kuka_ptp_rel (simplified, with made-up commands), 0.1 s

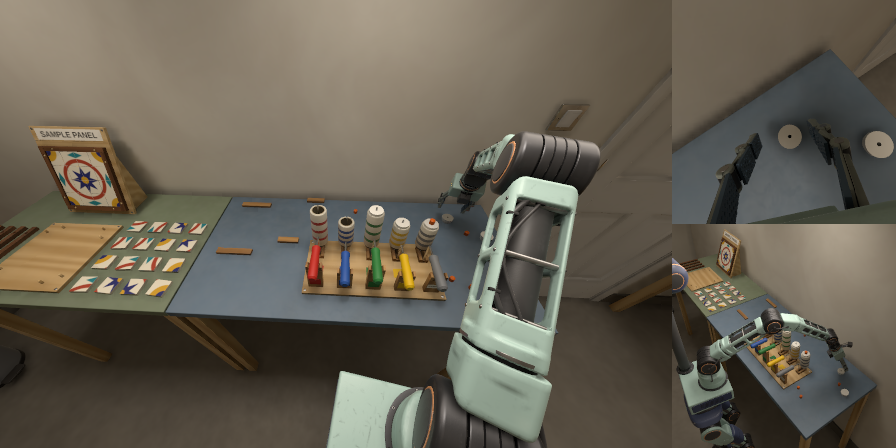R joints 13 53 1 70 1 31 -4, 755 -163 86, 43 -8 -90, -18 -98 0, 75. Torso joints 397. Base. Camera 0 151 675, 68 14 -72, 21 -98 0

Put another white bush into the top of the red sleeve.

PTP_REL {A1 0.01, A2 0.11, A3 -0.07, A4 -0.14, A5 0.10, A6 0.06, A7 0.24}
